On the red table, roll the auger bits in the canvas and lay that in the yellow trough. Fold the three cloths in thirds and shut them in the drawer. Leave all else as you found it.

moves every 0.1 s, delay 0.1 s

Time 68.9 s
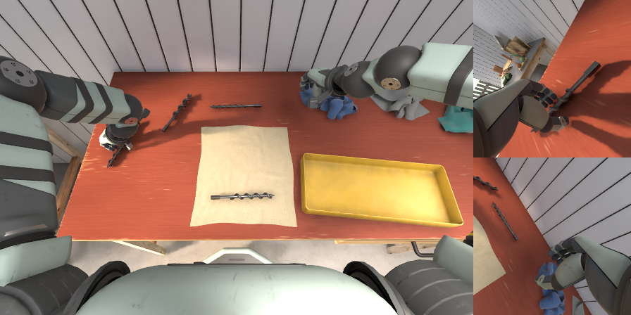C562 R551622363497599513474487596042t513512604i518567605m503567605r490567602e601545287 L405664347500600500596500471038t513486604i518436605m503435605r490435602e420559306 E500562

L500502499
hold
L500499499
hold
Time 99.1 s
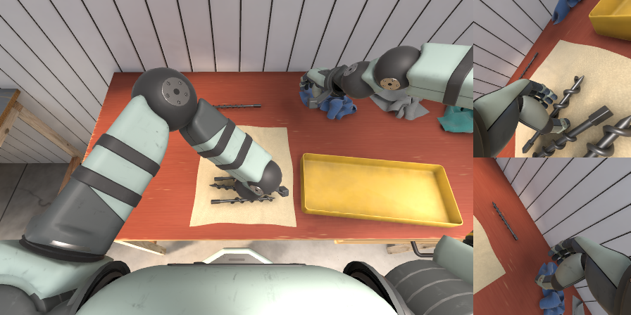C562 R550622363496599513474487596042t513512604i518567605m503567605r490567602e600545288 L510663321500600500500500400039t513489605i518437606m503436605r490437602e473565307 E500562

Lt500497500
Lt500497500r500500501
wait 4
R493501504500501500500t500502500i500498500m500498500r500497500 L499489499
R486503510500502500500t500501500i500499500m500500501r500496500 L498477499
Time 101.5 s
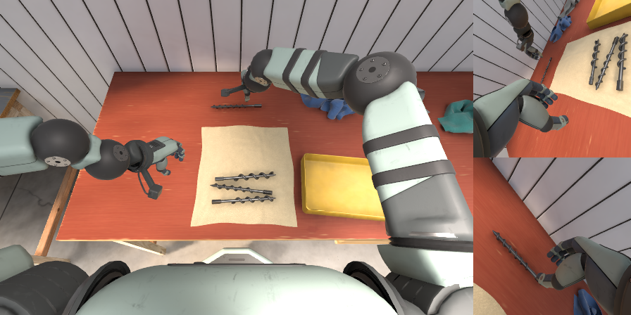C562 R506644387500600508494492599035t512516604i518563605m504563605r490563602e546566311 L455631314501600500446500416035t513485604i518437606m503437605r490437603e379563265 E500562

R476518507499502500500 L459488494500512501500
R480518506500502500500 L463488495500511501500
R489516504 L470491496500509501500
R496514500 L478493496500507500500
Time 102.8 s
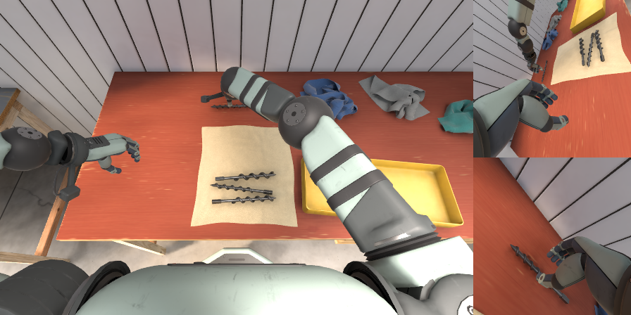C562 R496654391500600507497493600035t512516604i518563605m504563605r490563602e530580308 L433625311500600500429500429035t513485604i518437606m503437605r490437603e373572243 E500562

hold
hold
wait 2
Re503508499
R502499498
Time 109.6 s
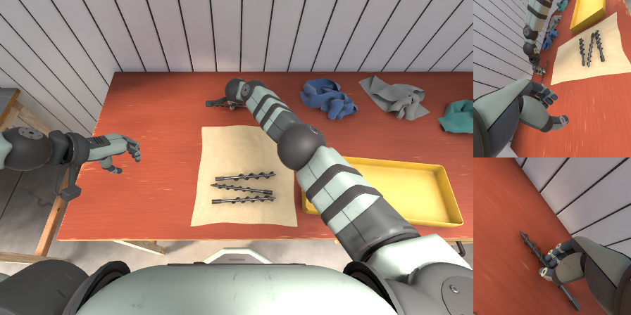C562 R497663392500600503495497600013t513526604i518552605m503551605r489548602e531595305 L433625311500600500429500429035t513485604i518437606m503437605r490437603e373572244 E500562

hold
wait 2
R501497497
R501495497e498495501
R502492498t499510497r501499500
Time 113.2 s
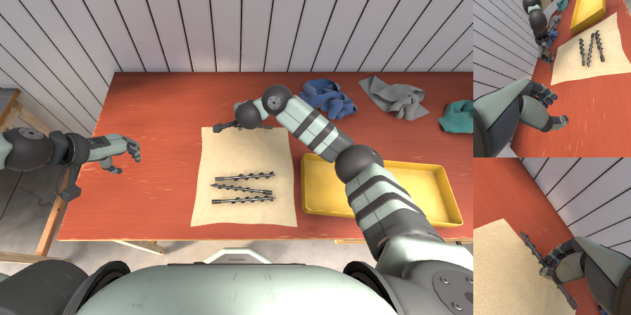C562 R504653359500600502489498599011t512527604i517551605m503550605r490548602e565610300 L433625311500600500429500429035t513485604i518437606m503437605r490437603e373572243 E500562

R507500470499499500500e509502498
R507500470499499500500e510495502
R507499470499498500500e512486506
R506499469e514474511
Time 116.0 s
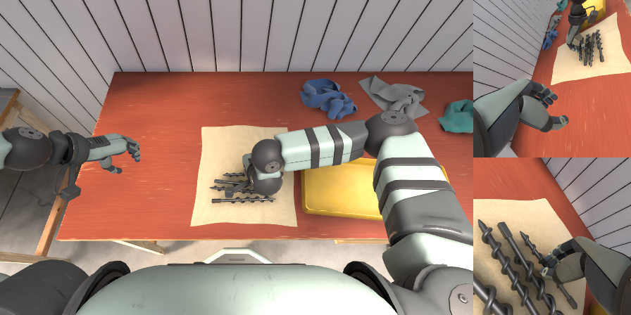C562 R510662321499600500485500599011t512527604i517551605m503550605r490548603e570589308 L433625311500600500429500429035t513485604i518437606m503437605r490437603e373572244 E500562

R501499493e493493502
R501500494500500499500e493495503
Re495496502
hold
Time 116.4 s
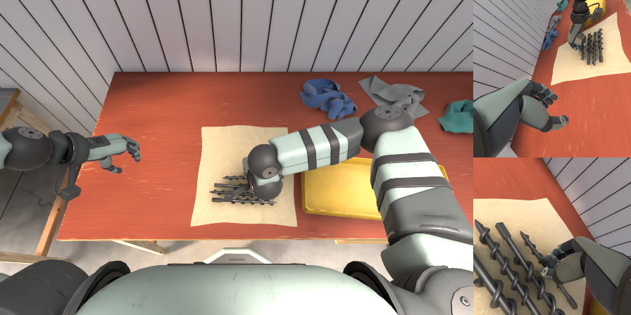C562 R510662319500600500485500599011t512527604i517551605m503550605r490548603e567587309 L433625311500600500429500429035t513485604i518437606m503437605r490437603e373572244 E500562

hold
hold
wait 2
R501500499
hold
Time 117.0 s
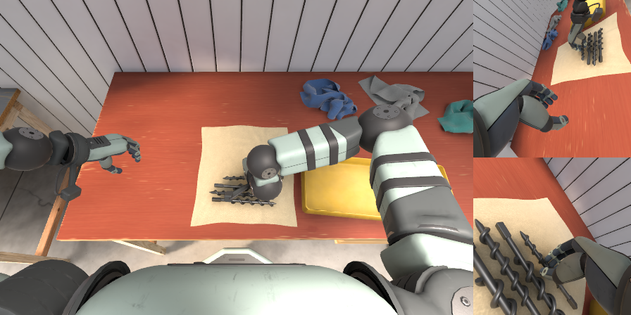C562 R510662319500600500485500599011t512527604i517551605m503550605r490548603e567587309 L433625311500600500429500429035t513485604i518437606m503437605r490437603e373572244 E500562

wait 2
R499495499e498495503
R498491500e494488504
R497486500e489479505
R496484498500501501500t501509497i501495498m501497500r499498499e486474505
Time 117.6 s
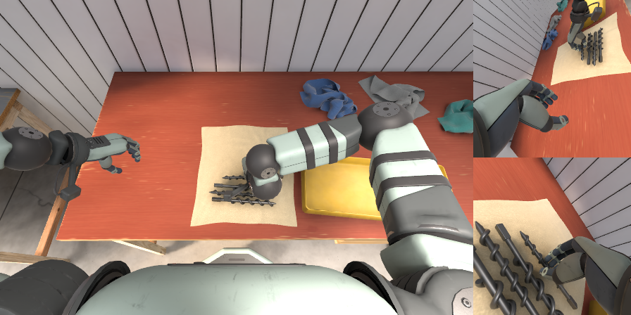C562 R509660319500600500485500599011t512527605i517551605m503550605r490548603e565582311 L433625311500600500429500429035t513485604i518437606m503437605r490437603e373572244 E500562

R493487492500502501500e478476506
R491491487500502500500e467476504
R491495483500502500500e462476503
R492498482500503500500t501506499m499498499r501499500e459477499
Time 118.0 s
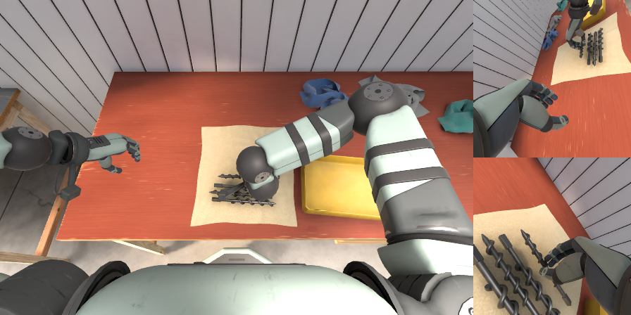C562 R506655316500600500487500599002t513533603i518548604m504548605r489547602e552572312 L433625311500600500429500429035t513485604i518437606m503437605r490437603e373572244 E500562

R492500482500503500500t500503499i499499500m499499499e459481496
R493500483500503500500t499493502i500505502m499500500e462485494
R496500489t499496503i500501502m500497501r500496500e478493496
Rt500498502i500499501e492496498
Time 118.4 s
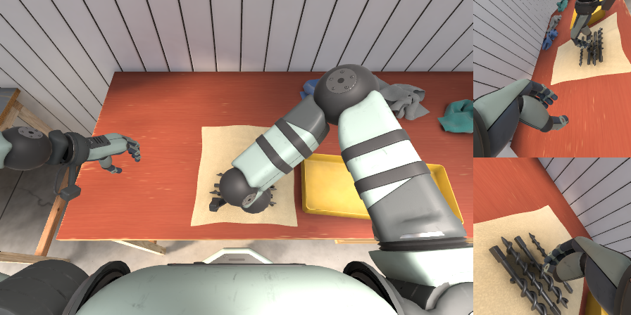C562 R503655310499600500491500600002t513533603i518549604m503547604r490546602e538566311 L434625312500600500429500429035t513485604i518437606m503437605r490437603e373572244 E500562

Rt500502501m500496500
Rt500505500i500495500m500497500
hold
Rt500501500i500498500m500502500r500504500
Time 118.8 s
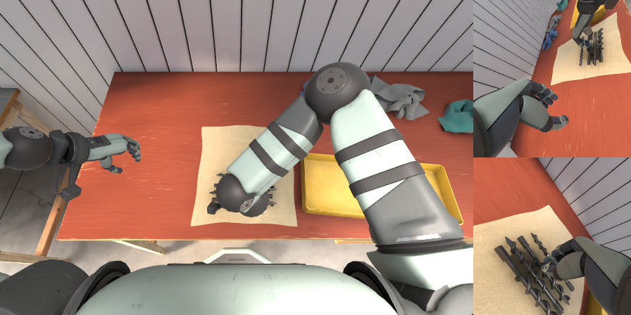C562 R503655310499600500492500600000t512534605i518546605m503543605r490542602e538565310 L433625312500600500429500429035t513485604i518437606m503437605r490437603e373572244 E500562

Rt500494500i500504500m500507500r500508500
Rt500491500i500508500m500510500r500510500
Rt500488500i500511500m500512500r500511500
Rt500489500i500511500m500510500r500510500
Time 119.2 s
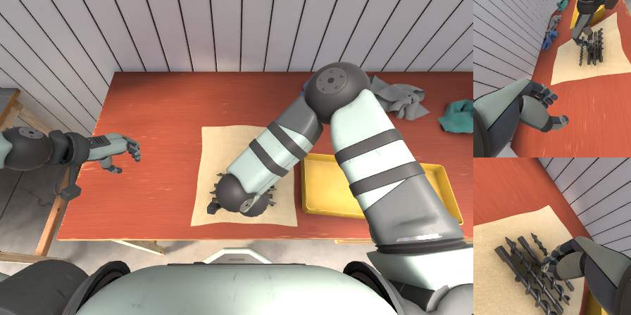C562 R503655310499600500492500600008t512529605i518550605m503550605r490550602e538565311 L433625312500600500429500429035t513485604i518437606m503437605r490437603e373572244 E500562

Ri500507500
hold
hold
hold
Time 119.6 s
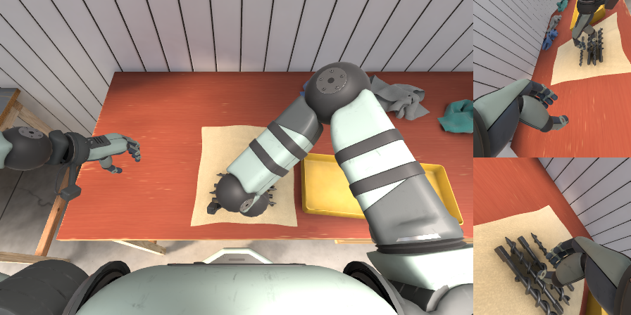C562 R503655310499600500492500600025t512520605i518558605m503558605r490559602e538565310 L433625312500600500429500429035t513485604i518437606m503437605r490437603e373572244 E500562

hold
hold
R503490499500497500500t500498500i500502500m500502500r500502500e503485499 L505502498500502500500t500501500i500499499m500499500r500499500
R507481500500494500500t500495500i500505500m500505500r500505500e507471497 L509504498500504500500
R513478500500489500500e520466497 L514507498500506500500i500499500
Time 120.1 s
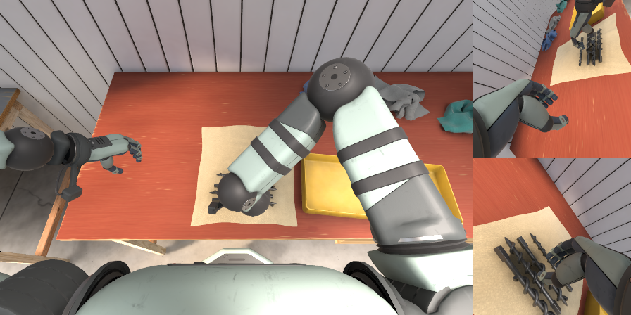C562 R504652310500600500488500599029t512518605i518560605m503560605r490561602e539560310 L435626311500600500427500431036t513485604i518437605m503436605r490436603e373571245 E500562

R519482499500485500500e536470498 L517509497500507500500
R523488499500483500500e553485500 L519510497500508500500
R524493498500483500500e566499499 L519510498500508500500
R524497498500483500500e577510494 L519510498500507500500
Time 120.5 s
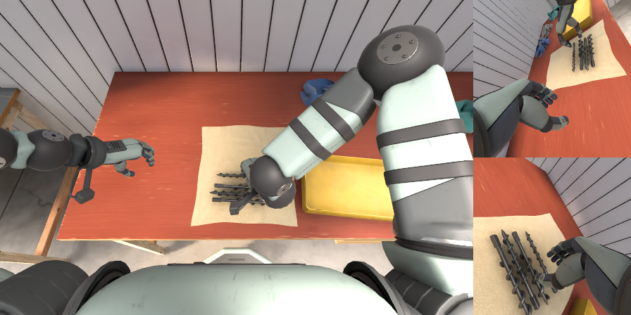C562 R512646309500600500466500594035t512515605i518563605m503563605r490564602e559552310 L442630311500600500420500440036t513485604i518436606m503436605r490436603e374569251 E500562

R524499498500483500500e583518486 L518511497500507500500
R525499498500483500500e586523475 L518510496501508500500
R525499497501483500500e579523466 L518510497501508500500
R524499497501482500500e567521461 L518510497500508500500
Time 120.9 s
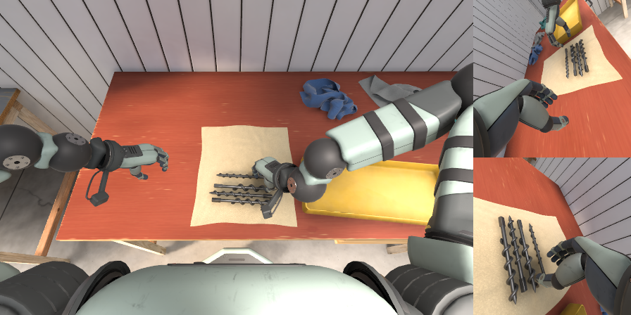C562 R521646308500600500445500583035t512515605i518563605m503563605r490564602e592560300 L449635310500600500414500449036t513485604i518436606m503436605r490436603e375568258 E500562

R524500498501482499500e555518459 L518511497500508500500
R524500499500482499500 L517511497500508500500
R523500498500483500500 L517511497500508500500
R521500498500483500500 L517510498500507500500
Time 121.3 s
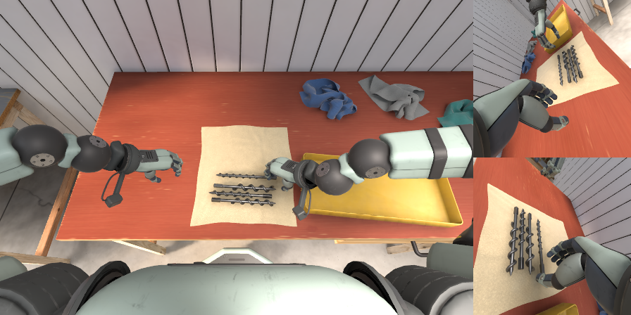C562 R530646308500600500426500567035t512515605i518563605m503563605r490564602e611565284 L456640309500600500409500459036t513485604i518436606m503436605r490436603e378567267 E500562

R519501498501482500500 L518510497500508500500
R516502498501482500500 L517510497500508500500
R512503498500483500500 L517511498500508500500
R508503499500483500500 L517511498500508500500
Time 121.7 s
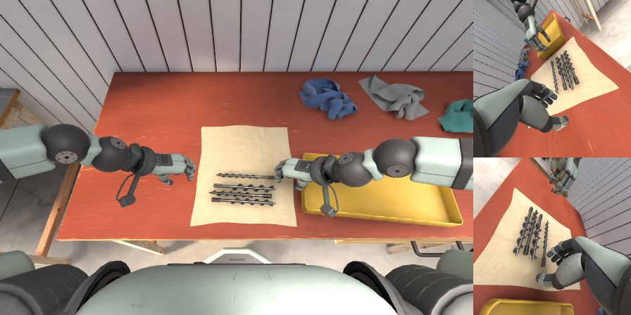C562 R537647307499600500411499547035t512515605i518563605m503563605r490564602e617566275 L463644309500600500405500470036t513485604i518436606m503436605r490436603e382566276 E500562

R505504499500483499500 L517511497500508500500
R502505499500484499500 L516509497500507500500
R500505499500486500500 L514508497500506500500
R500504499500489500500 L511506498501505499500
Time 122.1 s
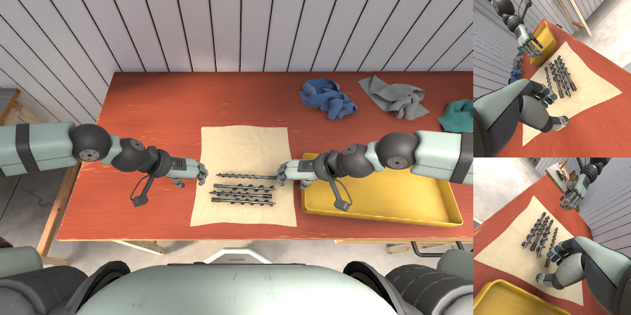C562 R538649307500600500403500525035t512515605i518563605m503563605r490564602e616566276 L470648308500600499402499480036t513485604i518436606m503436605r490436603e388567284 E500562

R500502499500492500500 L507505498
R500501498500496500500 L503502498500502500500
hold
hold
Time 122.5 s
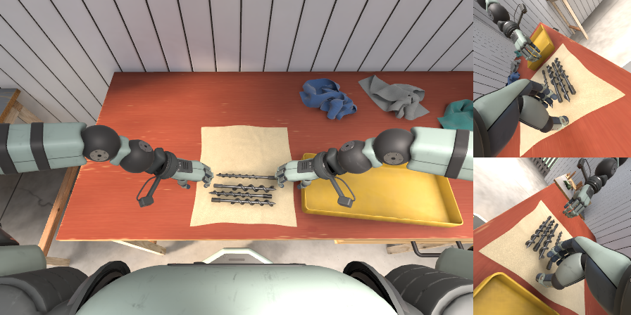C562 R538650307500600500402500518035t512515605i518563605m503563605r490564602e615566278 L472650307500600500401500484036t513485604i518436606m503436605r490436603e389568286 E500562

hold
hold
hold
L499500500
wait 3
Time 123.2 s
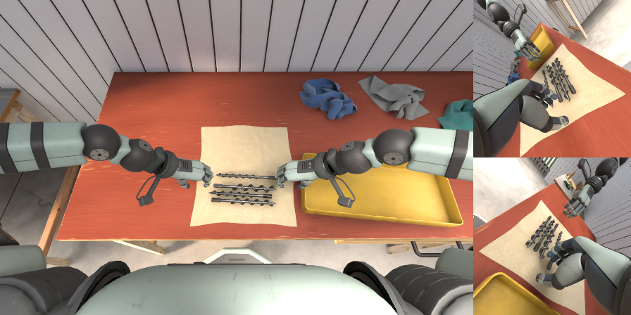C562 R538650307500600500402500518035t512515605i518563605m503563605r490564602e615566278 L471650308500600500401500483036t513485604i518436606m503436605r490436603e389568286 E500562

B496499500
B484496500
B468493500
B456491500
B454490500
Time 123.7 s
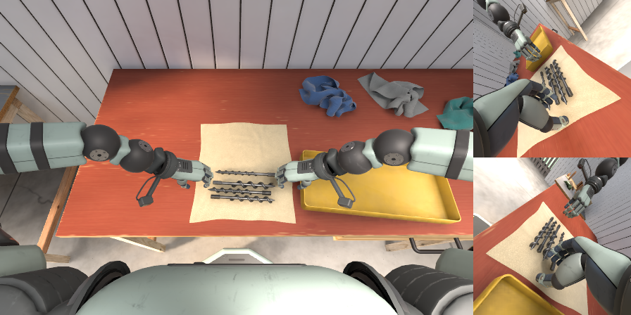C563 R538650305500600499402500518035t512515605i518563605m503563605r490564602e617566271 L472650306500600499401500483036t513485604i518436606m503436605r490436603e390568279 E500562

B462491500
B477495500
hold
hold
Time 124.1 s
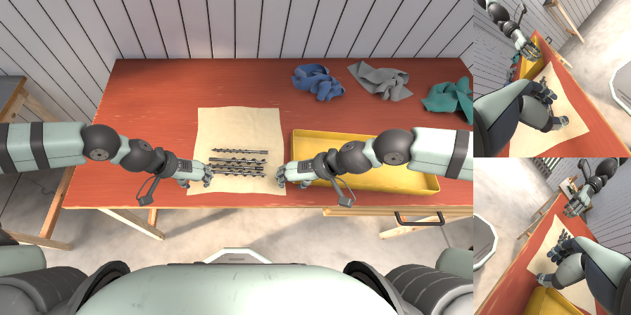C562 R538650309499600501402499518035t512515605i518563605m503563605r490564602e614566282 L471649310500600501401500483036t513485604i518436606m503436605r490436603e388568290 E500562

hold
hold
hold
R501497494
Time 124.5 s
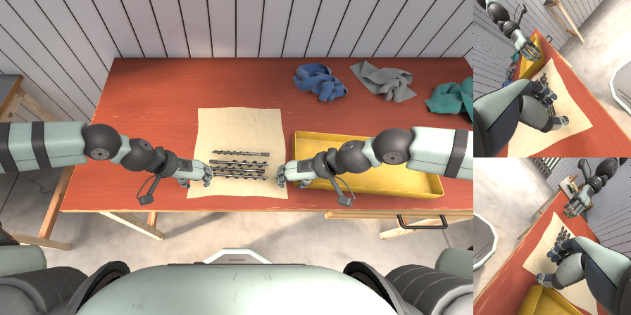C562 R538650306500600500402500518035t512515605i518563605m503563605r490564602e616566276 L472650307500600499401500483036t513485604i518436606m503436605r490436603e390568284 E500562

L500499498
hold
hold
hold
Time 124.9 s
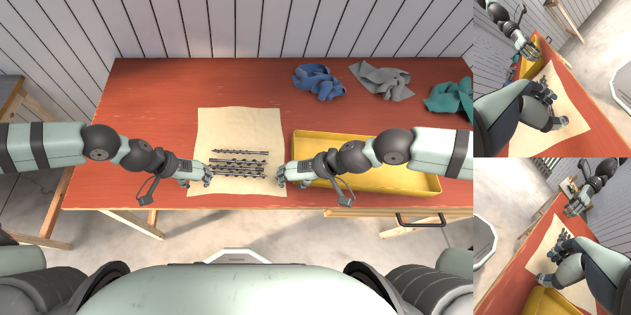C562 R538650307500600500402500518035t512515605i518563605m503563605r490564602e615566278 L471650308500600500401500483036t513485604i518436606m503436605r490436603e389568286 E500562

R496500498500502500500 L499502498500498500500
R492502499500504500500 L498505499500496500500
R488504500500506500500 L497508500500494500500
R485505501500507500500 L496511502500493500500
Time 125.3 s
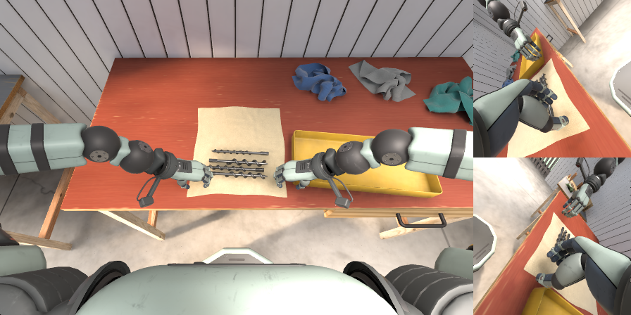C562 R536651308500600500402500522035t512515605i518563605m503563605r490564602e614566280 L471651308500600500402500480036t513485604i518436606m503436605r490436603e389569285 E500562

R485507501500507500500 L495512501500493500500
R487509501500506500500 L496512500501494500500
R492512500 L498512499501496500500
R497515499 L499512499500497500500
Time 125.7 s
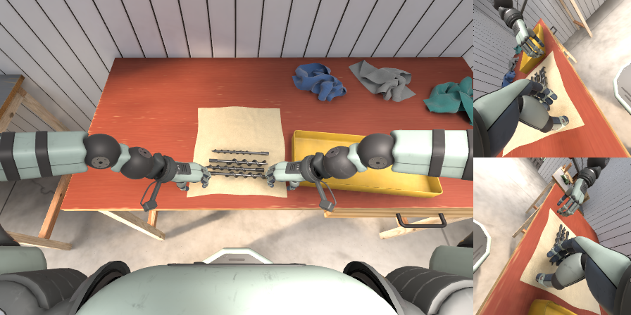C562 R531654308500600500405500531035t512515605i518563605m503563605r490564602e610569285 L469656308500600500404500471036t513485604i518436606m503436605r490436603e388572284 E500562

R500515499 L500511499
R500514499 L500510500
R500511499 L500508500
R500507499 L500506499
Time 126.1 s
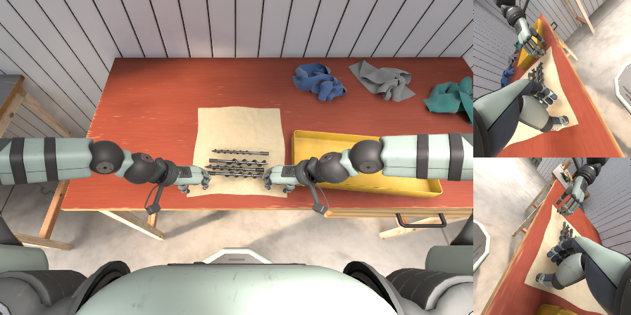C562 R530660308500600500405500531035t512515605i518563605m503563605r490564602e609572287 L469661309500600500405500469036t513485604i518436606m503436605r490436603e389575285 E500562

R500503499
hold
hold
hold
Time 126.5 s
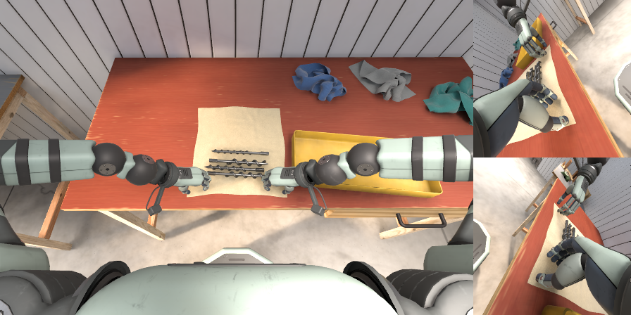C562 R530662308500600500405500531035t512515605i518563605m503563605r490564602e609572287 L469662309500600500405500469036t513485604i518436606m503436605r490436603e389575286 E500562

R500500499 L500500499
R500501499 L500501499
R500502499 L500502499
R500503499 L500503499
R500503499 L500503499
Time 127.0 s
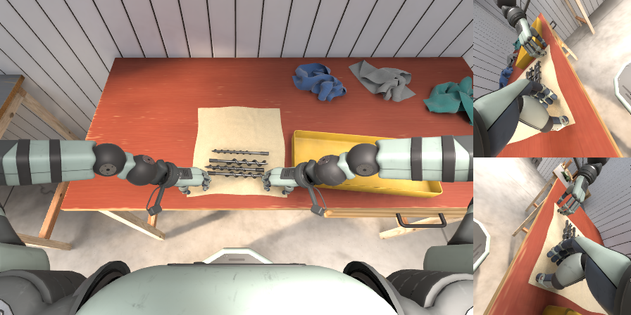C562 R530663308500600500405500531035t512515605i518563605m503563605r490564602e609573287 L469663309500600500405500469036t513485604i518436606m503436605r490436603e390576286 E500562

R500502499 L500502499
R500502499 L500502499
R500502499 L501502499
R500502499
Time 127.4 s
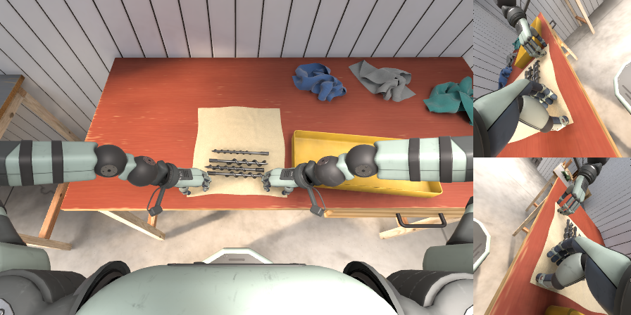C562 R530664308500600500405500531035t512515605i518563605m503563605r490564602e608574287 L469664309500600500405500469036t513485604i518437606m503436605r490436603e390576286 E500562

L500500499
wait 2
L500501499
R500501499t501500500m500501500 L500502499
R500502499i500501500
Lt500499500
hold
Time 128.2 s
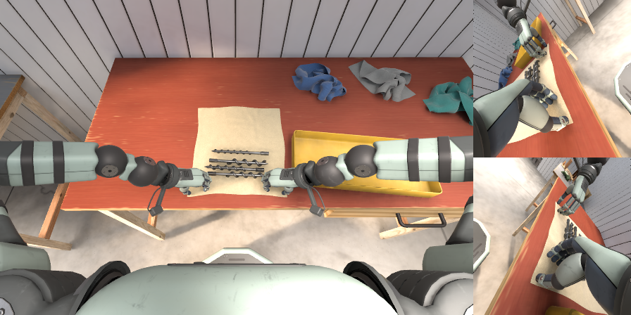C562 R530664309500600500405500531036t512515604i518563605m503564605r490564602e608574288 L469664309500600500405500469036t513486604i518437605m503436605r490436603e390576287 E500562

L500503499500500500500
Li500499499
L499502499
R500502499500501500500m501501500 Li500498500
Li500499500
Lt500498501i500500501
Lt500495500i500502500m500501500r500503500
Ri499501500 Lt501488498i500505499m500503499r500505500
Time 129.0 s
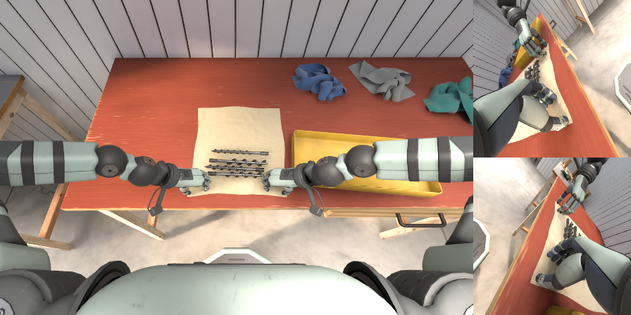C562 R530664309500600500405500531036t512515604i518563605m504564605r490564602e608574288 L469664309500600500405500469036t513485605i518436605m503436605r490436603e390576287 E500562

Rt501504500i500497500m499497500r500497500 Lt502477494i500512498m500507499r500505500
R500503499t500505500i500495500m499496500r500496500 L501502500t504466486i500519495m500511497r500504500
R499502499m500495500 L502501500t504467484i499521494m501513497r500504500
R499502499t500505500i500495500m500495500r500496500 L502501499t503478488i499517494m501512497r500505500
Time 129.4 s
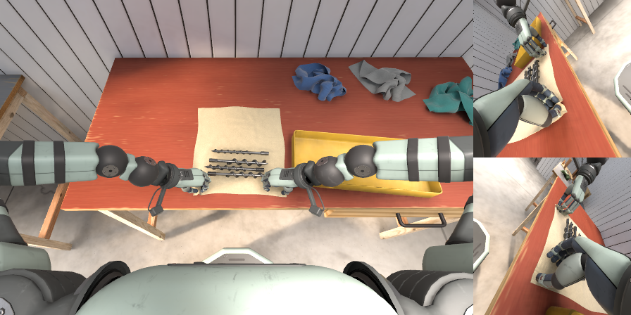C562 R530664309500600500405500532032t512517604i518561605m503561605r490560602e608574288 L470665309500600500405500469000t515458597i518449603m503446603r490442603e390577287 E500562

R499502499t500505500i500495500m500495500r500496500 L502501499t502485492i499515494m500509498r500506500
R499502499t500505500i500495500m500495500r500496500 L501502499t503484491i500517494m500508498r500506500
R499502499t500505500i500494500m500495500r500496500 L501502500t503483490i500518493r500505500
R499503500t501505500i500494500m500495500r500496500 L501503500t503482490i500519493m501507498r500504500
